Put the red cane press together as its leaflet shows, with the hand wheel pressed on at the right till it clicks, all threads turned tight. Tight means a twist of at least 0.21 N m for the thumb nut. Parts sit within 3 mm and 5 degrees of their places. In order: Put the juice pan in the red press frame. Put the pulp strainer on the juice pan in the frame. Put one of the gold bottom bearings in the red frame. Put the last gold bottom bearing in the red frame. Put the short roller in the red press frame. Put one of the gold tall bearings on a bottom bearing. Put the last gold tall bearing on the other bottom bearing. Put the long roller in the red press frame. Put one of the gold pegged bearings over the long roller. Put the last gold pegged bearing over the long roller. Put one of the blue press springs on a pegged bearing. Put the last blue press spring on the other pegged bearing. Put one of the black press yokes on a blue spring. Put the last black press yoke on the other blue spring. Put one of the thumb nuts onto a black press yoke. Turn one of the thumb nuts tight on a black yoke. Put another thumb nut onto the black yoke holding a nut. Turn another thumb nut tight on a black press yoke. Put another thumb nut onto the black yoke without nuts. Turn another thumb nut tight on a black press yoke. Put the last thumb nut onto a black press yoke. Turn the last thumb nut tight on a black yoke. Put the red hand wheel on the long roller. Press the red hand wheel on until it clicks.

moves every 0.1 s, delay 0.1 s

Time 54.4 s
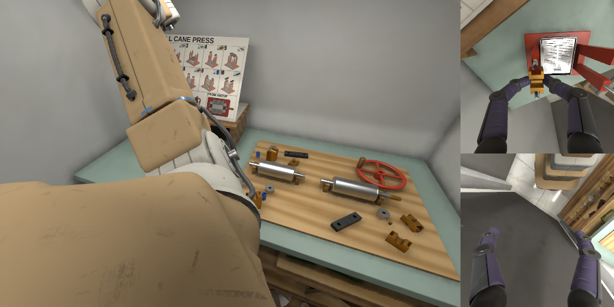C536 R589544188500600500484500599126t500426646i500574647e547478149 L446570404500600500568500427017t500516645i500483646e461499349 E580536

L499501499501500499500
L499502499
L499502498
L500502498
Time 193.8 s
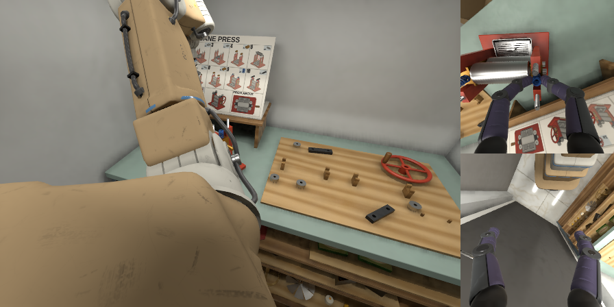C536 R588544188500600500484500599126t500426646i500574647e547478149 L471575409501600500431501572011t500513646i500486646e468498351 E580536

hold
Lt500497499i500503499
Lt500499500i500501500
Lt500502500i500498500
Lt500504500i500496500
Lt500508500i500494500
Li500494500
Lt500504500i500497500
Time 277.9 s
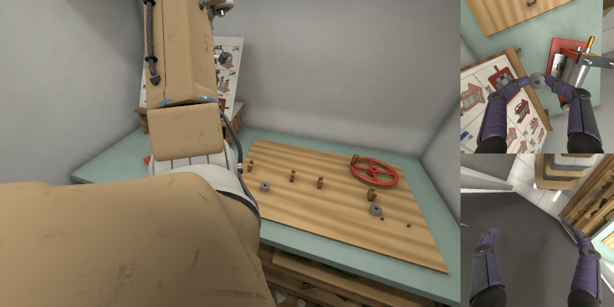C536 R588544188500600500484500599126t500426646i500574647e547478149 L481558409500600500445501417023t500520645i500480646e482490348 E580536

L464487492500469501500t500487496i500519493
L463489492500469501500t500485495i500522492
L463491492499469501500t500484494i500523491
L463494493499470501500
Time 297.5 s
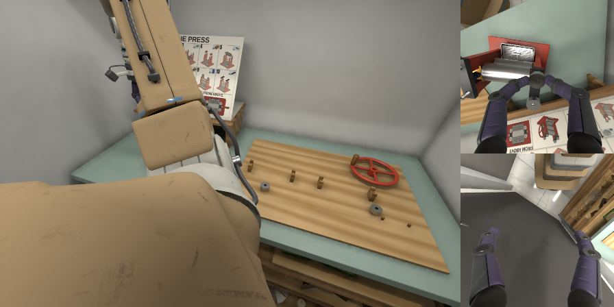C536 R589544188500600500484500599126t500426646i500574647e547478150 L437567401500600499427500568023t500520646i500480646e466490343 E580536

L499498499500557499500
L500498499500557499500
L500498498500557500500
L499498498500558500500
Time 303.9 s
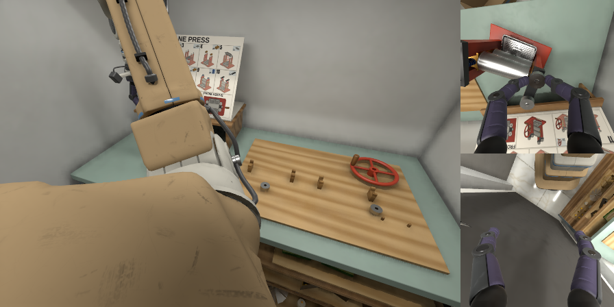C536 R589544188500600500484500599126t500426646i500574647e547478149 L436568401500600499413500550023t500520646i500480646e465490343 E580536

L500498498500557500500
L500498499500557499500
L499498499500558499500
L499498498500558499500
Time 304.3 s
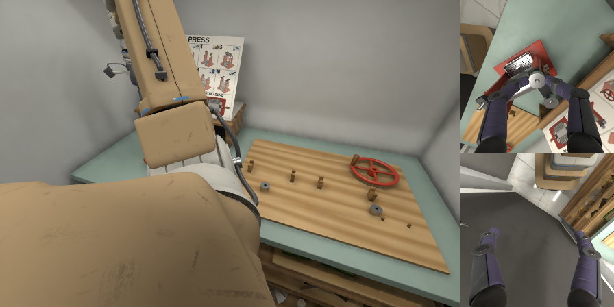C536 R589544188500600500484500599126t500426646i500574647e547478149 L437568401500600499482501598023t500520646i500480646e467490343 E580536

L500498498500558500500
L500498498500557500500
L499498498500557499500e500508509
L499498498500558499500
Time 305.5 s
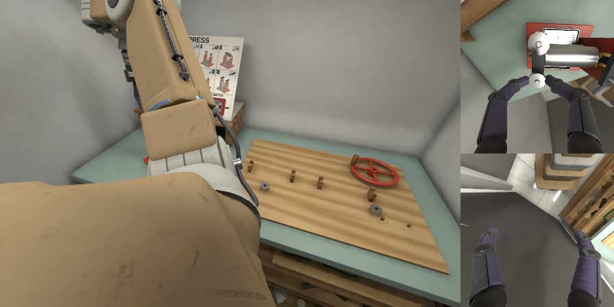C537 R589544188500600500484500599126t500426646i500574647e547478149 L437568401500600500574500433023t500520646i500480647e467498351 E580536

L499499499500471500500t500505500i500495500
L499499499500452500500t500506500i500495500
L499498499501446500500t500504500i500497500
L500498499501444500500
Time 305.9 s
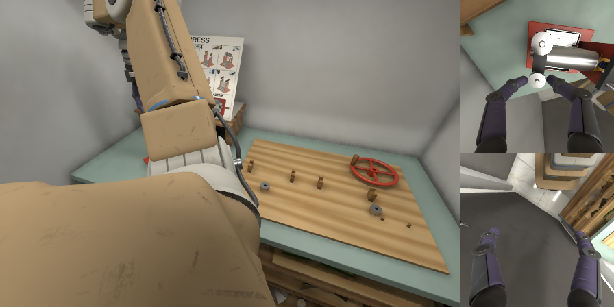C536 R589544188500600500484500599126t500426646i500574647e547478149 L436568401500600499585500448033t500525646i500475647e468496350 E580536

L500498499500443500500
L499498499500443500500
L499499499500444501500
L499499499500443501500
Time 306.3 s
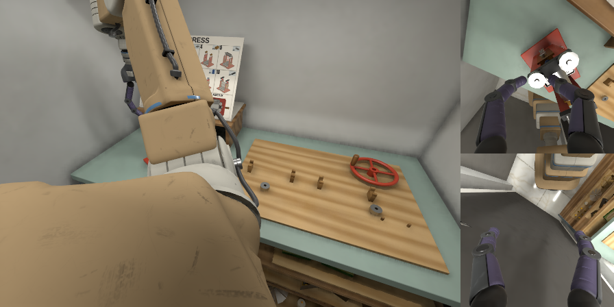C536 R589544188500600500484500599126t500426646i500574647e547478149 L437568401501600499598500520036t500527646i500474647e468493347 E580536

L499498499501444501500
L500498499501443501500
L500498499500443500500
L499498499500443500500
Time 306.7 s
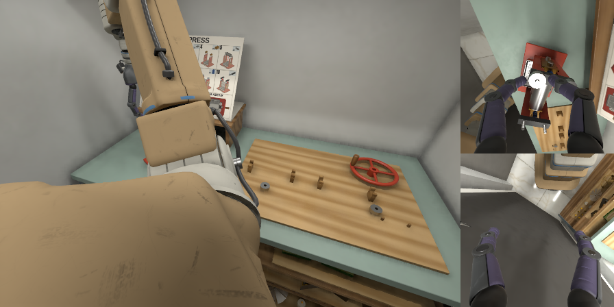C536 R589544188500600500484500599126t500426646i500574647e547478149 L437568401500600500539500592036t500527646i500474647e468491344 E580536

L499499498500445500500t500495500i500506500
L499499498500451501500
L499498499500460501500t500495500
L499498499500476500500t500499500i500506500
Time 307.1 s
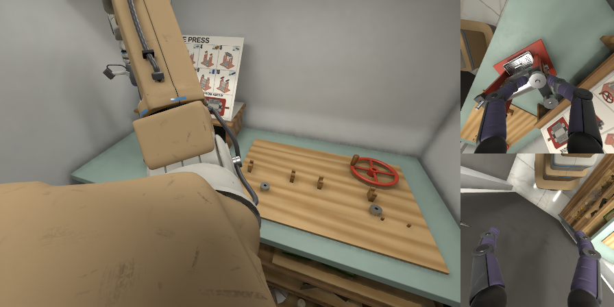C536 R589544188500600500484500599126t500426646i500574647e547478149 L437568401500600500460500592029t500524646i500477647e466490343 E580536

Lt500498499i500503499
Lt500494498i500509497
Lt500489496i500514494
L499499499500503500500t500486495i500521492
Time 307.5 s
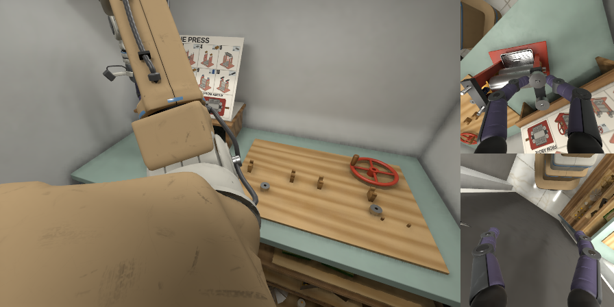C536 R589544188500600500484500599126t500426646i500574647e547478149 L437568401500600500442500581026t500522646i500480647e465490343 E580536

L499498499500516500500t500478491i500532484
L499498499500532500500t500473487i500539478
L500498499500543500500
L500498499500545500500t500473487i500540477
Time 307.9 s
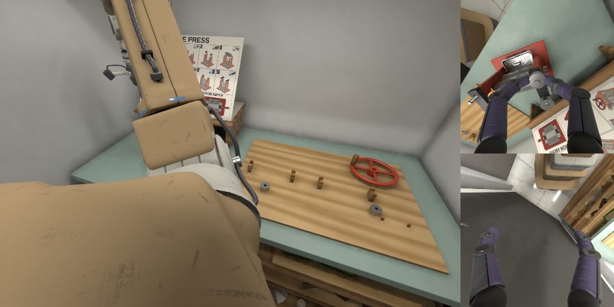C536 R589544188500600500484500599126t500426646i500574647e547478149 L436568401500600499463501593022t500520645i500481646e466490343 E580536

L499498499500542500500
L499498498500535499500
L499498498501528499500
L499498498501522500500
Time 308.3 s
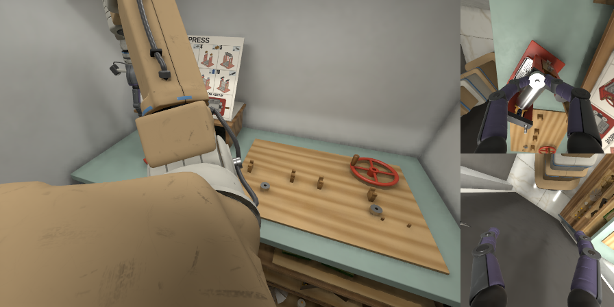C536 R589544188500600500484500599126t500426646i500574647e547478149 L437568401500600499524501597021t500519645i500481646e468490344 E580536

L500498499500519500500
L500498499500518500500
L499498498500518500500
L499498498500518500500
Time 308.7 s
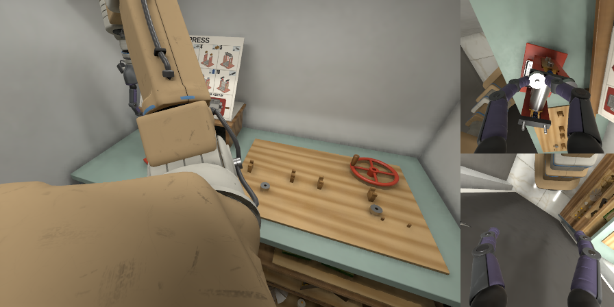C536 R589544188500600500484500599126t500426646i500574647e547478149 L437568401500600500553501585021t500519645i500481646e468491344 E580536

L499498499500519499500
L499498499500519499500
L500498498500519500500
L500498498500518500500
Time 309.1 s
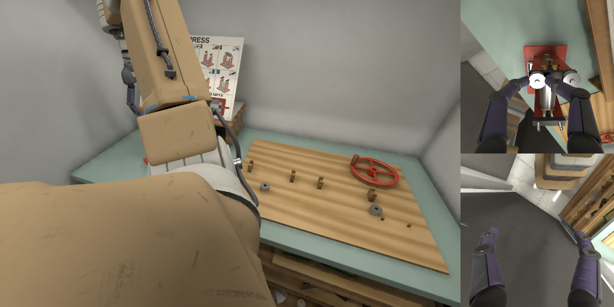C536 R589544188500600500484500599126t500426646i500574647e547478149 L436568401500600499571500570022t500519645i500481646e468491345 E580536

L500498498500514500500
L499498498500509500500
L499498498500507499500
L499498498500499500500
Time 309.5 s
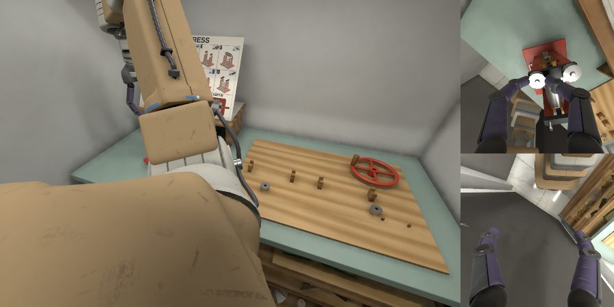C537 R589544188500600500484500599126t500426646i500574647e547478149 L437568401499600499586501551022t500520645i500481646e469492346 E580536

hold
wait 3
Lt500479491i500531484
Lt500493497i500512496
Lt500501500i500499500
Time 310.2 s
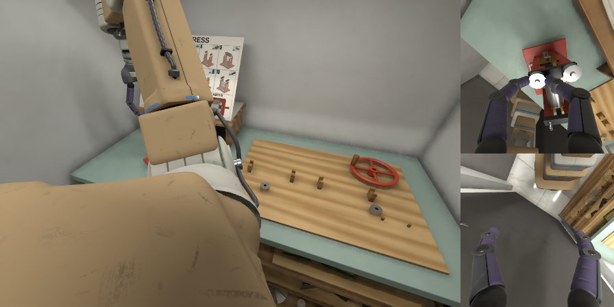C537 R589544188500600500484500599126t500426646i500574647e547478149 L436568401499600499585501552022t500520645i500481646e469492346 E580536

Lt500503500i500497500
L500499499t500504500i500495500
Lt500507500i500492500
hold
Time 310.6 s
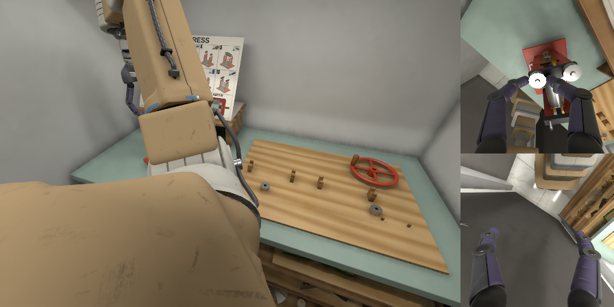C536 R589544188500600500484500599126t500426646i500574647e547478149 L437568401499600499585501552028t500523645i500478646e469492346 E580536

Lt500503500i500496500
L499497499t500502500i500497500
L501487499
L507478501500498500500
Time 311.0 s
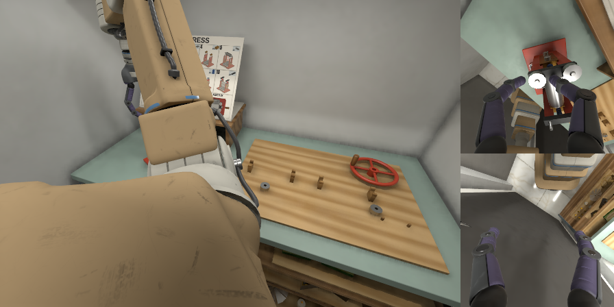C536 R589544188500600500484500599126t500426646i500574647e547478149 L437568401499600499585501552040t500529646i500472647e469492346 E580536

L521479505500490500500
L535485509500482500500
L544492512500478499500
L545496512501477499500
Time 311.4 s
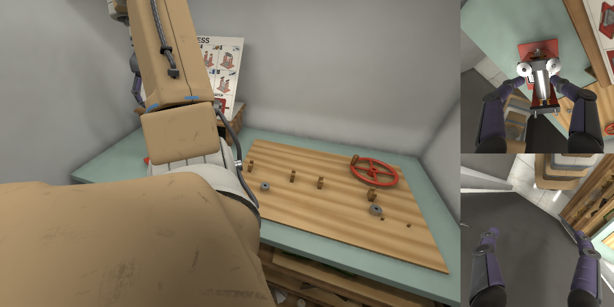C536 R589544188500600500484500599126t500426646i500574647e548478150 L443561403499600499580501561042t500530646i500471647e473489344 E580536

L544499511501477499500
L546500509500476499500
L547503506500476499500
L546506503500476500500
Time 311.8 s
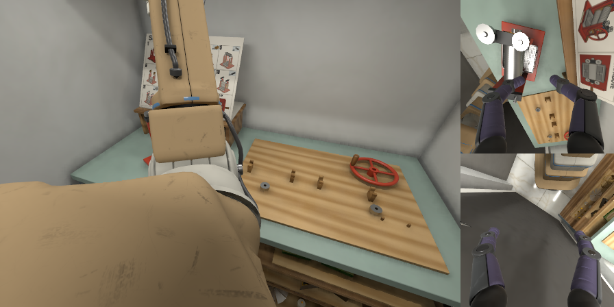C536 R589544188500600500484500599126t500426646i500574647e547478149 L463560408499600500554501584042t500530646i500471647e481487345 E580536

L546509499501476500500
L545511495501477499500
L544513491500477499500
L541515489500477499500e506499499
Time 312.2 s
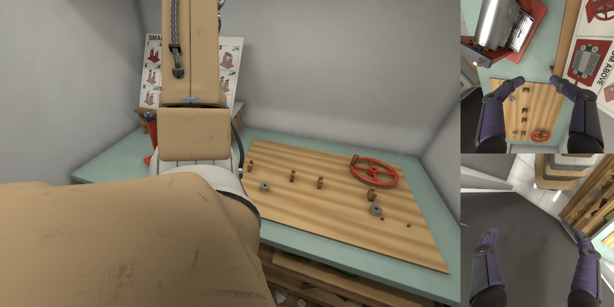C536 R589544188500600500484500599126t500426646i500574647e547478149 L484564409499600500520501598042t500530646i500471647e489486344 E580536

L537515487501479499500e502500500
L530513487500482499500
L523511488500486500500
L516508491500490500500
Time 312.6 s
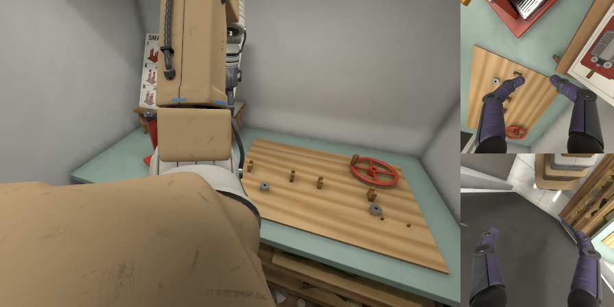C536 R588544188500600500484500599126t500426646i500574647e547478149 L501571405500600500488500599042t500530646i500471647e491485343 E580536

L508503495
L502500497500498499500
hold
hold
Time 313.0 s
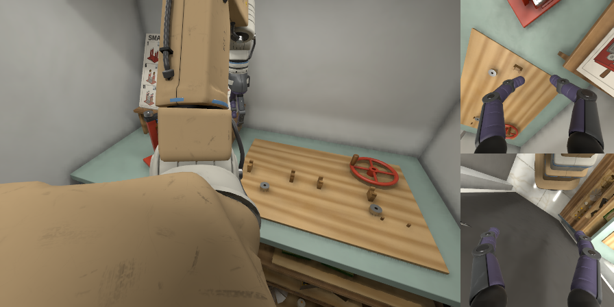C536 R588544188500600500484500599126t500426646i500574647e547478149 L507575402500600500475500597042t500530646i500471647e492485343 E580536

B499499500
B495492500
B487481500
B480470499
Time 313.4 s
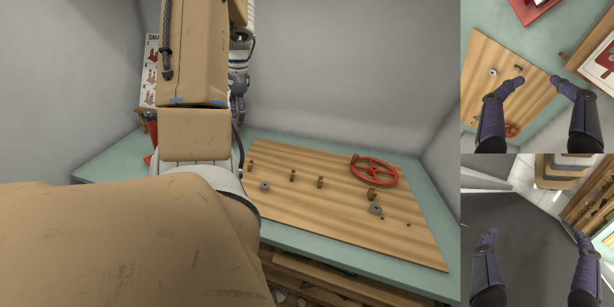C537 R588544188500600500484500599126t500426646i500574647e546478148 L507575402500600500475501597042t500530646i500471647e491485342 E580536

B476465499
B476464499
B481471499
B489483499
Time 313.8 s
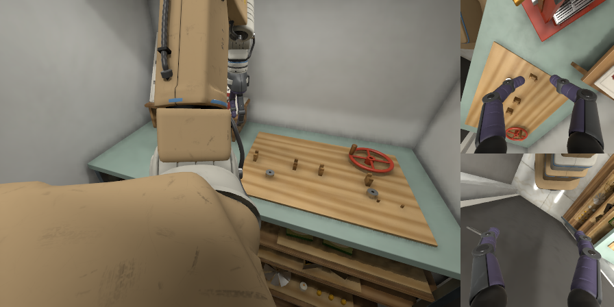C536 R588544188500600500484500599126t500426646i500574647e546478147 L507574401500600500475500597042t500530646i500471647e491485341 E580536

hold
hold
hold
hold
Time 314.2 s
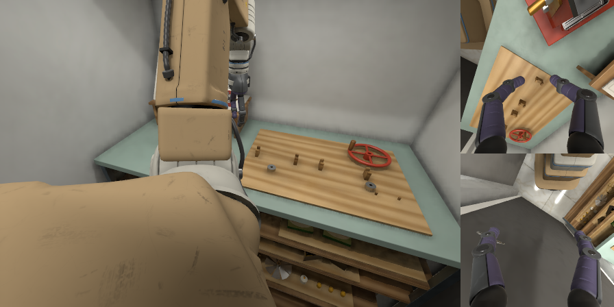C536 R589544189500600500484500599126t500426646i500574647e547478150 L508575402500600500475500597042t500530646i500471647e492485344 E580536

hold
hold
hold
hold
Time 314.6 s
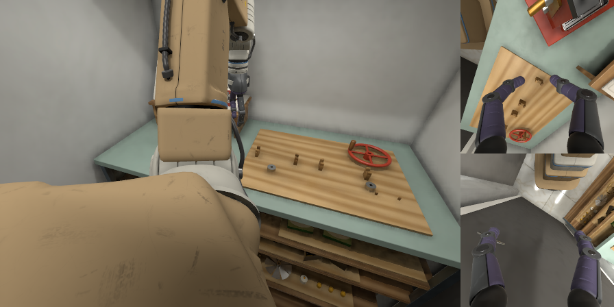C536 R588544188500600500484500599126t500426646i500574647e547478149 L507574402500600500475500597042t500530646i500471647e492485344 E580536

L510504492500494500500
L522511484500486500500e499503504
L533517480500480500500e496509511
L540522478500476500500e496516518
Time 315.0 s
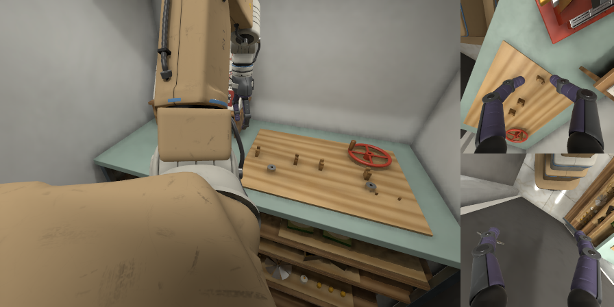C536 R588544188500600500484500599126t500426646i500574647e547478149 L510576400500600500469500595042t500530646i500471647e492485344 E580536

L542524477500473500500e502521522
L542525477500473500500e510521520
L535525481500477500500
L527526485500481499500
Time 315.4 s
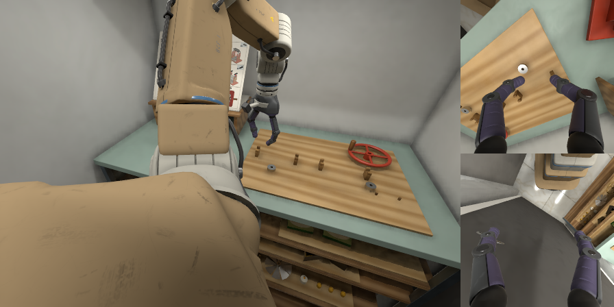C536 R588544188500600500484500599126t500426646i500574647e547478149 L530588390500600500433500574042t500530646i500471647e492493352 E580536

L515523491500489499500
L506519495500496499500
L501510497
hold
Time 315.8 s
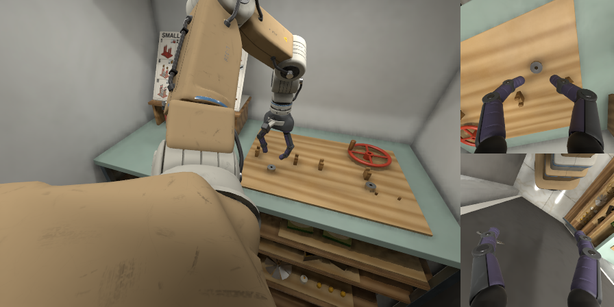C536 R588544188500600500484500599126t500426646i500574647e546478149 L538598386499600500420500560042t500530646i500471647e497500357 E580536

hold
hold
L499511499500504500500
L499523498500508500500
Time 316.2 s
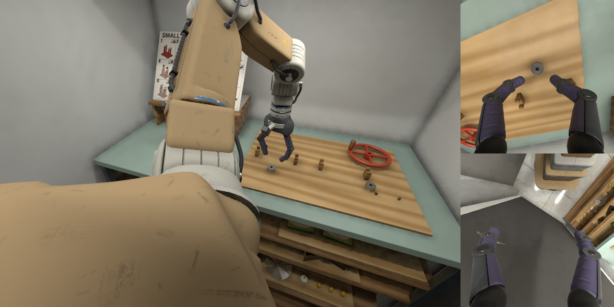C536 R588544188500600500484500599126t500426646i500574647e547478149 L538600385500600500420500561042t500530646i500471647e497500357 E580536

L499522498500507500500
L498514499
L498509499
L499508498
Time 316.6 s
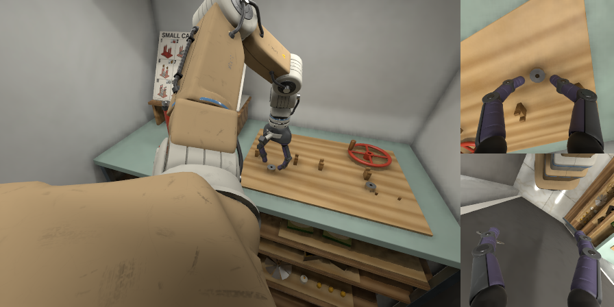C536 R588544188500600500484500599126t500426646i500574647e546478149 L538609385500600499426500567042t500530646i500471647e499505360 E580536

L499506499t500496500i500507499
L499503499t500498500i500503500
L499500499t500495499i500509498
Lt500500501i500499500
